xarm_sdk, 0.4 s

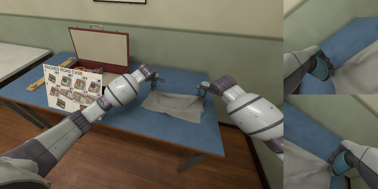R 783 -245 71, 1 -1 -100, 100 -6 1, 0, tips 21 46 154, 31 63 155, 4 58 153. L 799 92 66, 1 0 -100, -100 7 -1, 0, tips 24 -48 153, 31 -59 154, 11 -62 155. Base. Head 15 48. Camera 183 20 660, 65 17 -74, 25 -97 0
right.set_servo_cartesian([783.2, -244.9, 71.2, 179.2, 0.4, 86.5])
right.set_gripper_position(0)
right.move_thumb(21.4, 46.2, 153.7)
right.move_index(31.4, 62.9, 155.0)
right.move_middle(4.4, 57.5, 152.9)
left.set_servo_cartesian([799.2, 91.7, 66.0, -179.7, 0.1, -93.9])
left.set_gripper_position(0)
left.move_thumb(23.7, -48.1, 153.0)
left.move_index(30.5, -59.4, 153.9)
left.move_middle(10.6, -61.5, 155.4)
base.move(0.0, 0.0, 0.0)
head.move(14.5, 47.5)

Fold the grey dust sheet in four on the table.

right.set_servo_cartesian([821.1, -248.3, 39.2, 178.6, 0.4, 86.5])
right.set_gripper_position(2)
right.move_thumb(26.3, 84.9, 135.4)
right.move_index(27.5, 36.7, 142.0)
right.move_middle(6.7, 48.1, 147.3)
left.set_servo_cartesian([837.0, 90.7, 34.4, -179.1, 0.0, -93.8])
left.move_thumb(25.9, -83.0, 136.8)
left.move_index(27.9, -36.6, 142.3)
left.move_middle(6.7, -48.0, 148.0)
base.move(0.1, 0.2, 0.0)
